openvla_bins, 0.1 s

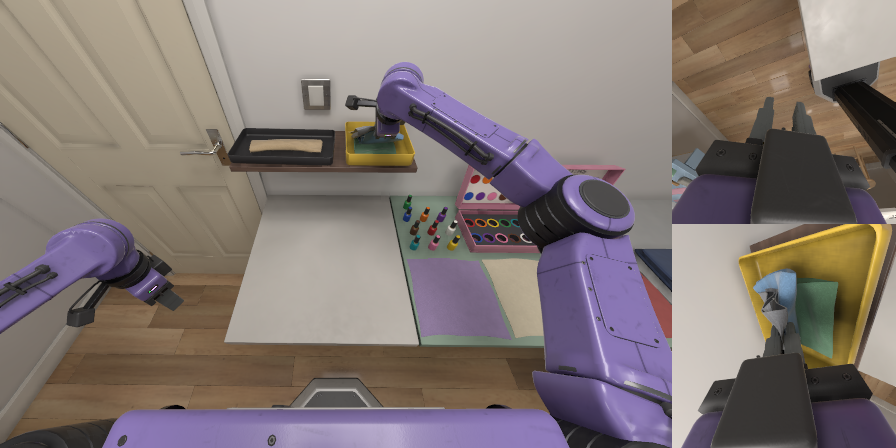R 123 -266 635, 0 -7 100, 1 100 7, 8. L -380 170 511, -1 64 76, 87 38 -32, 30. Base. Head 0 50. Camera 683, 0 -64 -77

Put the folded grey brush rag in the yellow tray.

127 132 128 126 127 127 14 128 128 128 128 128 128 80 128 128 128 128 128
